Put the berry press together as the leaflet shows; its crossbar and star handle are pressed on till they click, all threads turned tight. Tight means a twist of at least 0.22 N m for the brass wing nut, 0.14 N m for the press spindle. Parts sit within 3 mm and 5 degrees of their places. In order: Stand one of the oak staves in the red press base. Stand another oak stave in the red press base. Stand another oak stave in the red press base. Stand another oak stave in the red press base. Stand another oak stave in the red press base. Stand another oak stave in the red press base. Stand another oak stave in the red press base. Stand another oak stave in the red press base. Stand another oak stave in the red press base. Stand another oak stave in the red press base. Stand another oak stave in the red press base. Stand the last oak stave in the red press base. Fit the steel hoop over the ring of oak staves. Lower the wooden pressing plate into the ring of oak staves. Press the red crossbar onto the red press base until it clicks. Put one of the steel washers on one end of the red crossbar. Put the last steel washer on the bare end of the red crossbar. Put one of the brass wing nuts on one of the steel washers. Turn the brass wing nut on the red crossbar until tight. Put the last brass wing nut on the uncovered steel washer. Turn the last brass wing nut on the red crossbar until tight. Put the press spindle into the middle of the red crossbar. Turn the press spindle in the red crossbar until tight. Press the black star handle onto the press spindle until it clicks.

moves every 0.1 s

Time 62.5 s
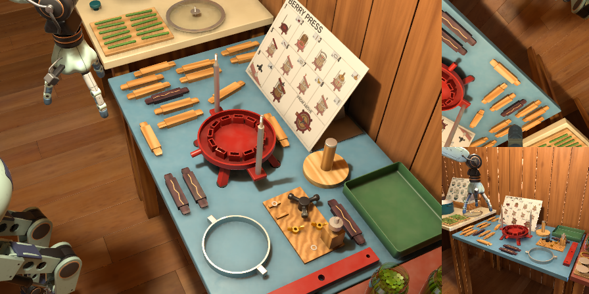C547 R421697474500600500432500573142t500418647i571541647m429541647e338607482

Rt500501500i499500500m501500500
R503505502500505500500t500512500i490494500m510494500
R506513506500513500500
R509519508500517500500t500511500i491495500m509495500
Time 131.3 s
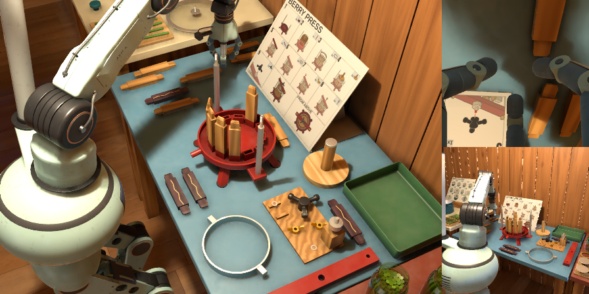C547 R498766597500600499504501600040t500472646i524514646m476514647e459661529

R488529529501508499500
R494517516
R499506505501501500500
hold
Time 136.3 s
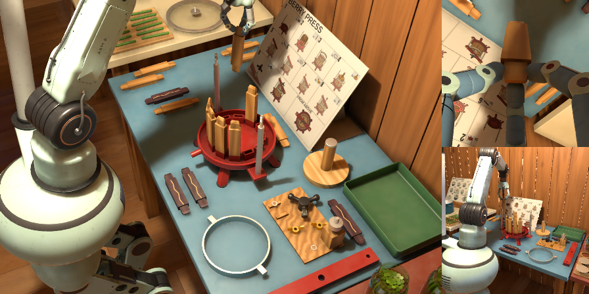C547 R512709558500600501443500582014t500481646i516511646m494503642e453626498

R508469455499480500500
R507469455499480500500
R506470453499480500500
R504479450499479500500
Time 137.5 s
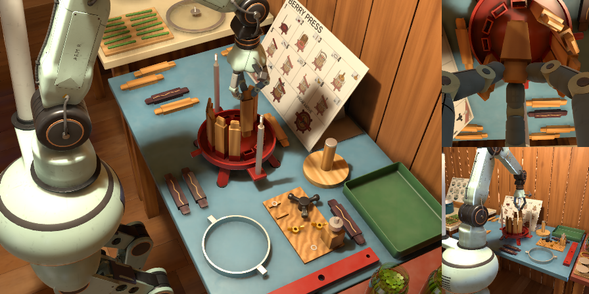C547 R514721501499600500401499511014t500480646i516510646m494503642e443614474

R498526486500494499500
R499514494
R500504499i494488495
hold
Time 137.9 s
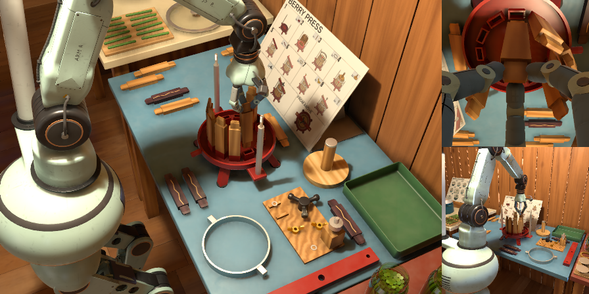C547 R514726499500600500400500508015t500480647i516510646m494503642e445614474

hold
R501500500
R502501498
R502502497
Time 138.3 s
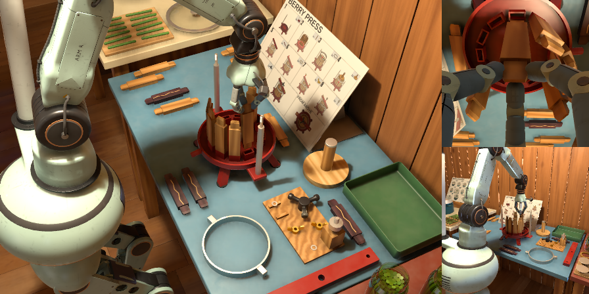C547 R514726498500600500400500508015t500480647i517510646m494503642e445615474

R502502496
R502502497
R502501498
hold
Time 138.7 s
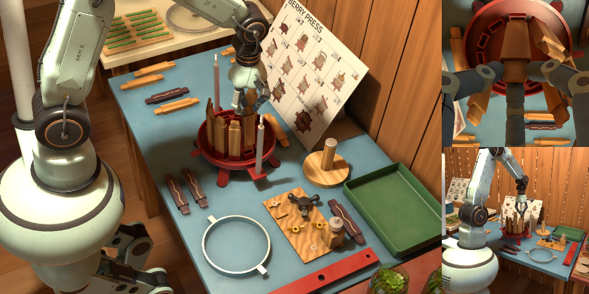C547 R515727497500600500400500508015t500480647i517510646m494503642e446615474

R501500499
hold
R500500500
hold
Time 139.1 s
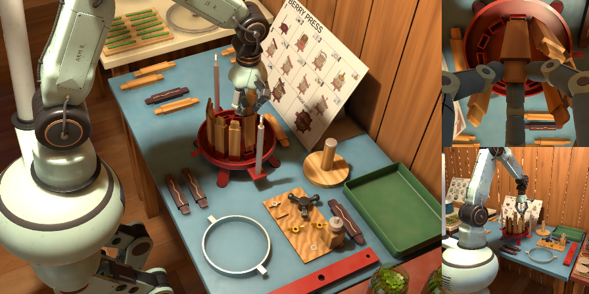C547 R515727497500600500400500508015t500480647i517510646m494503642e446615474

hold
hold
R499500500
R499501500
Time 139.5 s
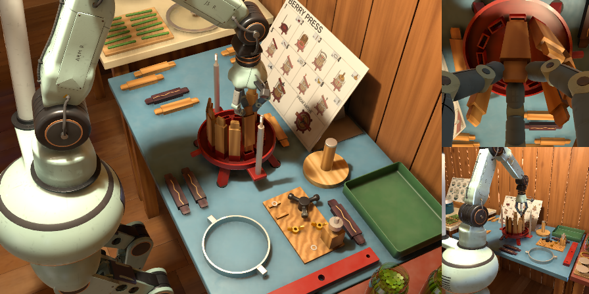C547 R515727497500600500400500508015t500480647i517510646m494503642e446615474

R499501500
R499503500
R500505500
R500505500
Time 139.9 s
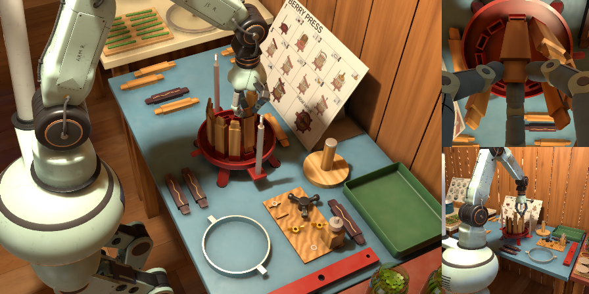C547 R515729497500600500400500508015t500480647i517510646m494503642e447615474

R500504499
R501504495
R503502491500499499500
hold
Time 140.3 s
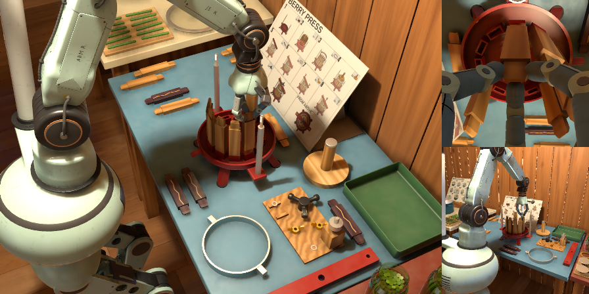C547 R516730494501600500400501507015t500480647i517510646m494503642e448615474

R500500498
R500500500
hold
R500501499t500507497i494493496
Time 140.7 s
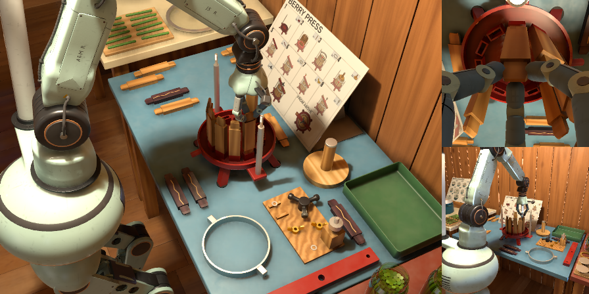C547 R516730494501600500400501507015t500480647i517510646m494503642e447615474

R501508497t500502499i498497499
R502513495t500499500i501500500m499501500
R501510496501500499500t500497500i503501500m497502500
Rt500495500i504502500m495503501
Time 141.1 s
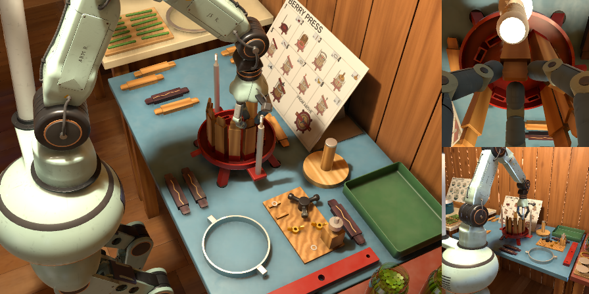C547 R516734493501600501400501507018t500478647i518511647m493504641e449616474

hold
Rt500498500i502501500m495503501
Rm493504502
Rm492504503
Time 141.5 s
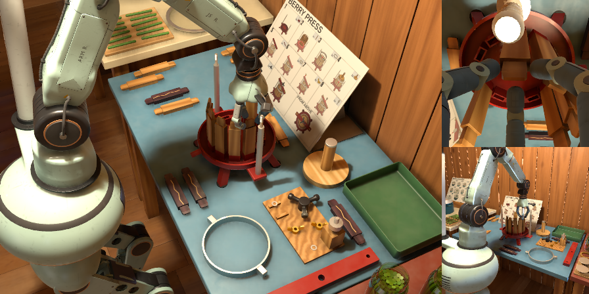C547 R516734493502600501400502507028t500475647i521512646m486508643e449616474

R500496500t500497500i503502500m490506503
R499480500m492505502
R494465502500502500500m494504502
R476469509500511501500
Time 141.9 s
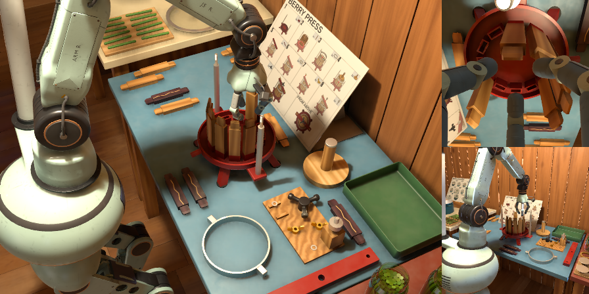C547 R515726493502600501400502508038t500472647i524514646m478513646e444614472

R460482518500520501500m498501501
R453496525500525501500
R452506529500527501500
R455510533501529501500
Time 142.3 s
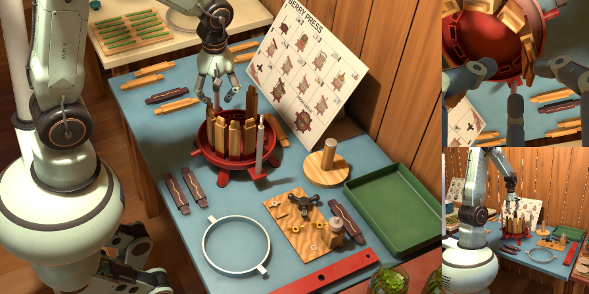C547 R494723505502600500412502547040t500472647i524514646m476514647e431609470

R459512537501530501500
R465518540501529502500
R473525542501528502500
R480533541501527501500
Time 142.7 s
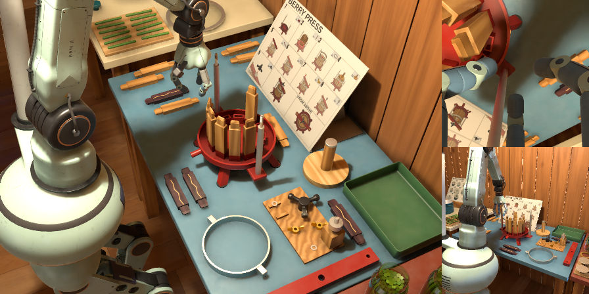C547 R480732522501600500439501580040t500472647i524514647m476514647e432610474

R485538539501524501500
R489541540501523501500
R494541540501522501500
R497541542501521501500
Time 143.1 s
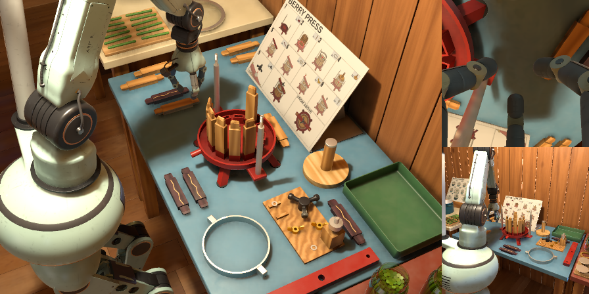C547 R475749539500600499470501595040t500472647i524514647m476514647e442618491

R500541543501521500500
R503539543501521500500
R505538543502520500500
R506535539501518500500
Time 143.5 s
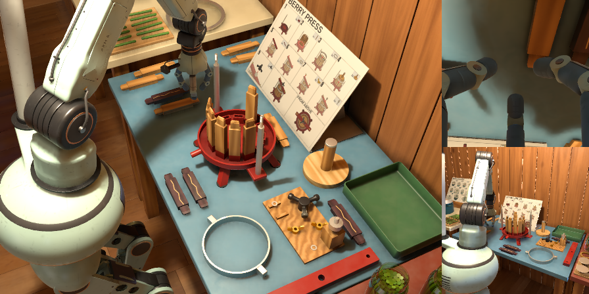C547 R476766558500600499500501600040t500472647i524514647m476514647e450631509

R507530532501514500500
R504518518501508500500
R501507506
hold
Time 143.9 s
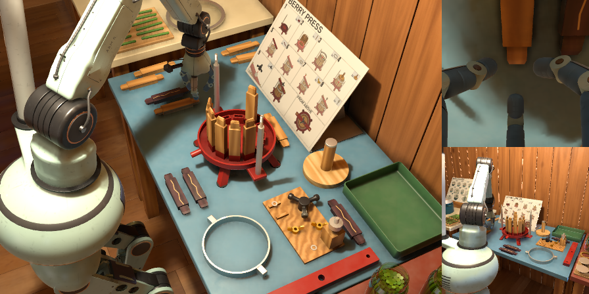C547 R478772564500600499510501600040t500472647i524514647m476514647e453640517

R500501499
R500503500
R500512500
R501522500
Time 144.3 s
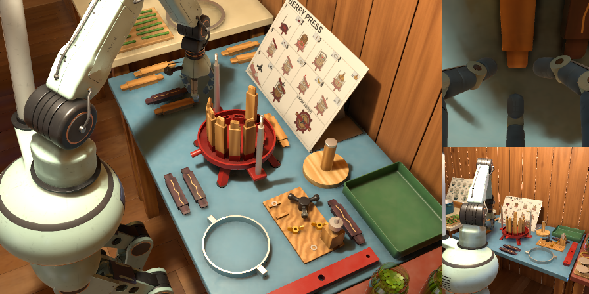C547 R478776564500600500510500600040t500472647i524514647m476514647e454641518

R501522500
R500516501
R500508501
hold
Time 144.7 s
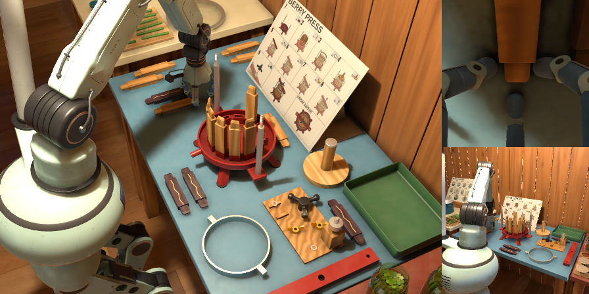C547 R478781564500600500510500600040t500472647i524514647m476514647e456646521

hold
Rt500506500i495497500m505497500
Rt500503499i498499499m502499499
Rt500505498i494496498m506496498
Rt500507497i491495496m509495496
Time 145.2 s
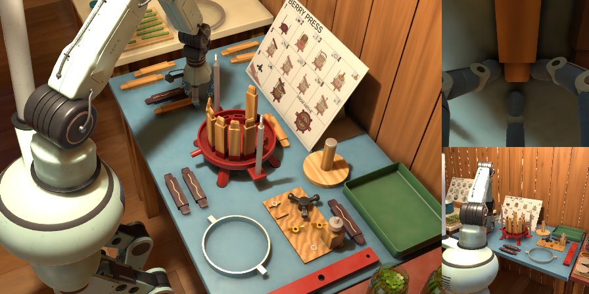C547 R478781564500600500510500600032t500476646i521512646m480512646e456646521

Ri492495497
Rt500501502i502501502m501499502
Rt500495502i505502502m499501503
Rm499500503
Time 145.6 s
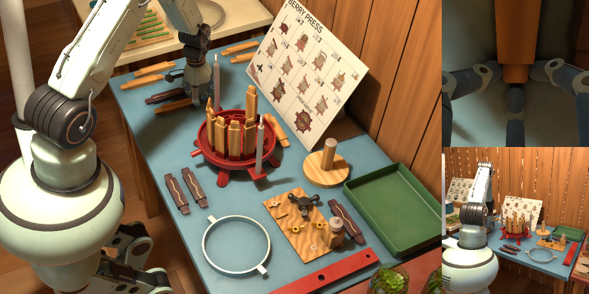C547 R478781564500600500510500600028t500477647i520512646m484509646e456646521

Rt500502499i497498499m502499499
Rt500508498i491495497m506496497
Rt500505500i497498500m501500500
Rt500499501i502501501m499501501
Rt500501499i498497499m501499500
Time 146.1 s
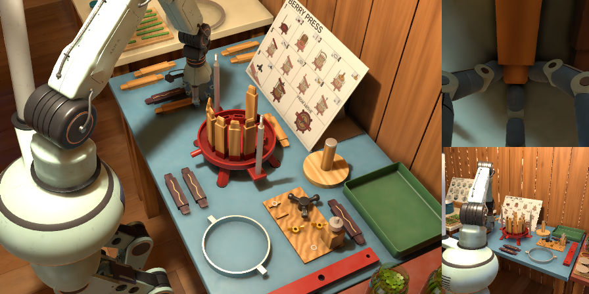C547 R478781564500600500510500600024t500479647i518512646m486508646e456646521

Rt500505497i493494496m506496496
R500499500i493495496m507496496
R500489500t500506498i493496497
R500477499m503499500
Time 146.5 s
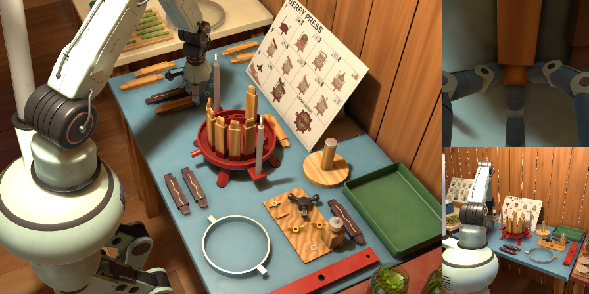C547 R478778564500600500510500600018t500480646i516511645m491505643e455645520

R499469499t500504499i496496499m501499501
R499465500t500503499i498495499m499500501
R500465500
R500465500
